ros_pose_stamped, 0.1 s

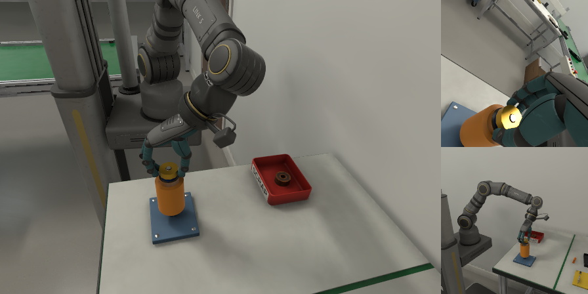R 88 -430 135, 0 0 -100, -98 18 0, 32, tips 13 17 105, 18 61 105, 3 61 105. Camera 116 -794 467, 14 78 -61, 99 -14 4
pose: {position: {x: 0.0880, y: -0.4298, z: 0.1355}, orientation: {x: -0.640, y: 0.769, z: 0.000, w: 0.003}}
gripper: {position: 0.0320}
thumb: {thumb_x: 0.0135, thumb_y: 0.0166, thumb_z: 0.1046}
index: {index_x: 0.0178, index_y: 0.0614, index_z: 0.1053}
middle: {middle_x: 0.0027, middle_y: 0.0610, middle_z: 0.1050}

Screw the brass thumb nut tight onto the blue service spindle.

pose: {position: {x: 0.0892, y: -0.4289, z: 0.1359}, orientation: {x: -0.845, y: 0.535, z: 0.000, w: 0.003}}
gripper: {position: 0.0413}
thumb: {thumb_x: 0.0125, thumb_y: 0.0112, thumb_z: 0.1045}
index: {index_x: 0.0178, index_y: 0.0660, index_z: 0.1053}
middle: {middle_x: 0.0027, middle_y: 0.0656, middle_z: 0.1050}
